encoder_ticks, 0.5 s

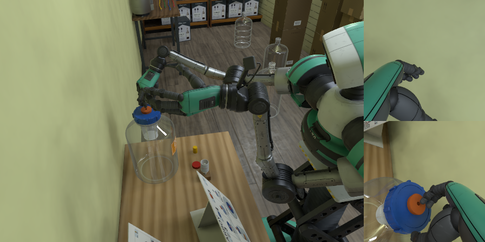R joints 73 35 -14 47 58 -88 -63, 649 -408 1090, 17 -11 -98, 64 77 3, 53, tips 15 13 124, 24 81 125, 6 81 125, -10 40 66, -21 39 59. L joints 58 -20 -9 113 -8 -76 99, 567 30 1432, 64 -75 16, -77 -63 13, 96, tips 15 12 123, 21 -106 124, 4 -106 125, -13 -107 122, -28 -104 102. Torso joints 301. Base. Camera 571 617 1763, -5 -78 -62, -99 11 -7
2881,2441,1893,2586,2703,1042,1333,53,15,13,124,24,81,125,6,81,125,-10,40,66,-21,39,59,2705,1823,1949,3333,1952,1187,3172,96,15,12,123,21,-106,124,4,-106,125,-13,-107,122,-28,-104,102,301,0,0,2048

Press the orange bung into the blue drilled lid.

2880,2443,1894,2587,2704,1040,1332,53,15,13,124,24,80,125,7,81,125,-10,40,66,-21,39,59,2705,1823,1949,3333,1952,1187,3172,96,15,12,123,21,-106,124,4,-106,125,-13,-107,122,-28,-104,102,301,0,0,2048
